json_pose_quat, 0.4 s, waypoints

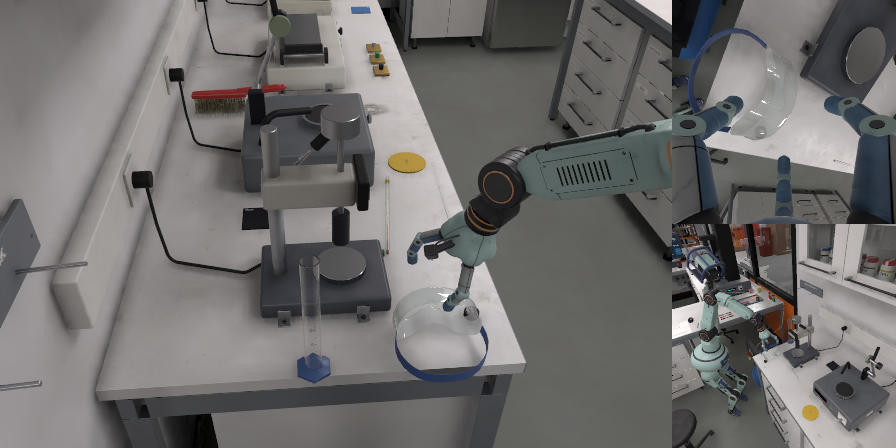R 523 -13 1029, 33 1 -94, 67 -71 23, 101, tips 0 -59 147, 51 29 147, -50 29 147. Camera 161 690 1740, 52 -60 -61, -76 -65 -1
{"arm": {"position": [0.523, -0.013, 1.029], "rotation": [0.058, 0.911, 0.377, 0.159], "gripper": 0.101, "thumb": [0.000, -0.059, 0.147], "index": [0.051, 0.029, 0.147], "middle": [-0.050, 0.029, 0.147]}}

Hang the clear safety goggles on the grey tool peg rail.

{"arm": {"position": [0.540, -0.015, 0.942], "rotation": [0.056, 0.908, 0.385, 0.159], "middle": [-0.051, 0.029, 0.147]}}
